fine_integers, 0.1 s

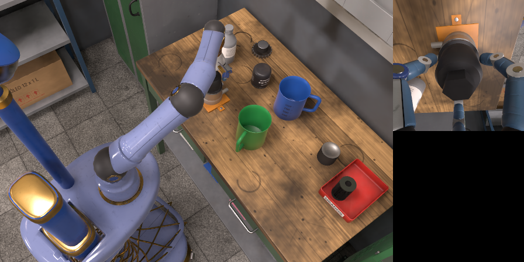R 586 9 1009, 0 0 -100, -64 77 0, 77, tips 0 -46 146, 40 23 146, -40 24 147. Base. Camera -143 -529 2178, 38 32 -87, 64 -77 0
58567,938,100915,10617,-29551,38,7676,0,-4637,14648,4034,2267,14624,-4011,2353,14680,0,0,0

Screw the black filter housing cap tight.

58578,941,100790,17225,-26261,43,7660,0,-4636,14653,4060,2278,14625,-4002,2347,14687,-3,-2,0
